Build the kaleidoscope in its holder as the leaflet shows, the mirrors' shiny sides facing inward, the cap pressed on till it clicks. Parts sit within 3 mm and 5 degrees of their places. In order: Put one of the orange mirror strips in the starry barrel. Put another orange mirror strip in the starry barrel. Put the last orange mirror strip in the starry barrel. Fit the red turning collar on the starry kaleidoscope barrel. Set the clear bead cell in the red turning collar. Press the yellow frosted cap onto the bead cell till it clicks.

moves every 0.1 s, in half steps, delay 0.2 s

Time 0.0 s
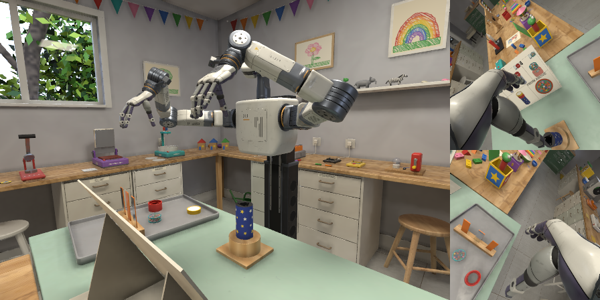C507 R414504487500600500428500431096t515488623i521606624m504606625r487607622l472604602e422496576 L490496418500600500572500569096t515512623i521394624m504394625r487393622l472396602e579489422

hold
B500503500
B500512500
B500525500
B500537500
B500546499
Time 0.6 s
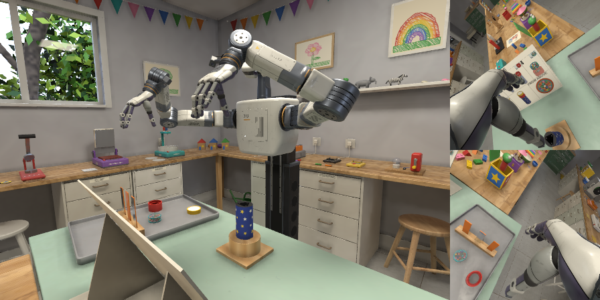C507 R416504484501600500427500431096t515488623i521606624m504606625r487607622l472604602e426496572 L493496415500600500572500569096t515512623i521394624m504394625r487393622l472396602e582489418

B500554499
B500560500
B500563500
B500564499
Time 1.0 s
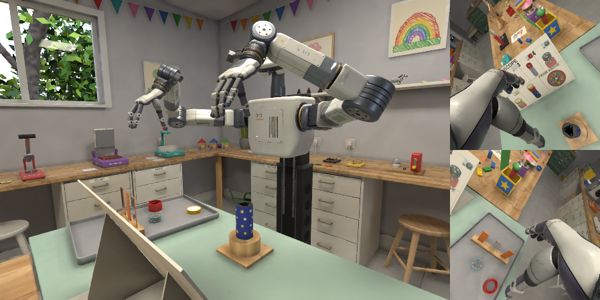C507 R433504467501600500427500431096t515488623i521606624m504606625r487607622l472604602e442496556 L509496398500600500572500569096t515512623i521394624m504394625r487393622l472396602e598489401

B500562499
B500558499
B500551500
B500543500
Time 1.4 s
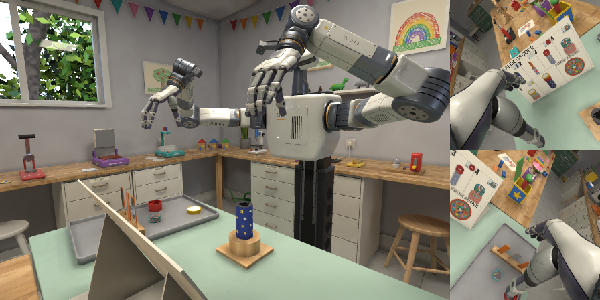C507 R452504447500600500427500431096t515488623i521606624m504606625r487607622l472604602e461496536 L528496377500600500573500569096t515512623i521394624m504394625r487393622l472396602e617489381

B500533500
B500522500
B500510500
hold
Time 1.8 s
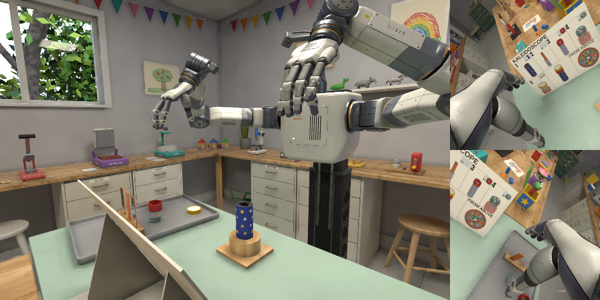C507 R462504436500600500427500431096t515488623i521606624m504606625r487607622l472604602e470496526 L538496367500600500573500569096t515512623i521394624m504394625r487393622l472396602e626489371

hold
hold
hold
hold
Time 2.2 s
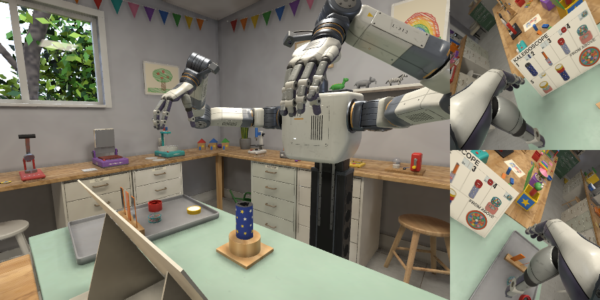C507 R462504436501600500427500431096t515488623i521606624m504606625r487607622l472604602e471496525 L538496367500600500573500569096t515512623i521394624m504394625r487393622l472396602e627489370

B500500500
Ri501500500r500495501
Rm501500500r500472499l501485506
Ri502500500m502500500r501441477l505454502
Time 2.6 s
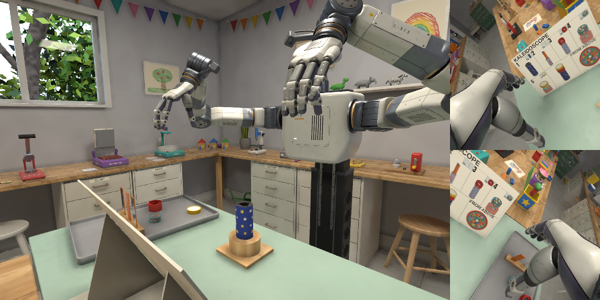C507 R463504435500600500427500431096t515488623i521606624m504606625r487606622l472604602e471496525 L539496366500600500573500569096t515512623i521394624m504394625r487393622l472396602e627489370

Rr502443452l507438477
Rr504470449l505456453
Rl502485461
Rl501501480
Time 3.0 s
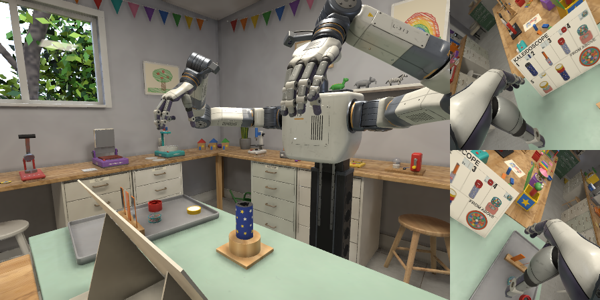C507 R463504436500600500427500431096t515488623i523605624m506606625r490540577l478539580e471496525 L539496366500600500573500569096t515512623i521394624m504394625r487393622l472396602e627489370

Rl501501495
R497504500t500509501i500488501m500491500r500500499l501500497 L503500500500502500500
R487512501t500512501i500485501m500488500 L511500498500506500500
R473526502500502500500t500514501i500487500m500488500 L521500497500512500500
